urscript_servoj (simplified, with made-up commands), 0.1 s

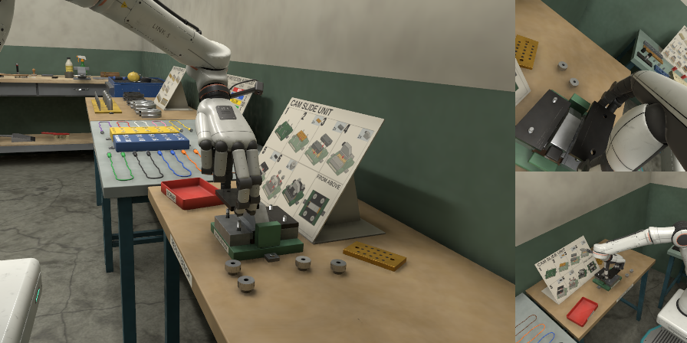R joints -32 20 95 -64 103 95, 553 162 108, 0 1 -100, 6 -100 -1, 102, tips 22 6 177, 33 129 178, 9 129 178, -14 61 79, -31 59 72. Torso joints 457. Base. Camera 316 -655 389, 32 91 -26, 95 -32 4
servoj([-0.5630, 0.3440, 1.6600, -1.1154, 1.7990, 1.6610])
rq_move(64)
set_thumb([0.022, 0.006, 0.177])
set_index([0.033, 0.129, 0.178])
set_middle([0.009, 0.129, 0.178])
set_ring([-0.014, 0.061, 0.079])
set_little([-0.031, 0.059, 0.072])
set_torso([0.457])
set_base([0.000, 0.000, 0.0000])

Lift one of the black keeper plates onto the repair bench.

servoj([-0.5335, 0.2979, 1.7113, -1.1160, 1.7751, 1.6514])
rq_move(92)
set_thumb([0.023, 0.037, 0.175])
set_index([0.032, 0.115, 0.179])
set_middle([0.009, 0.113, 0.177])
set_little([-0.030, 0.059, 0.072])
set_base([0.000, 0.000, -0.0004])
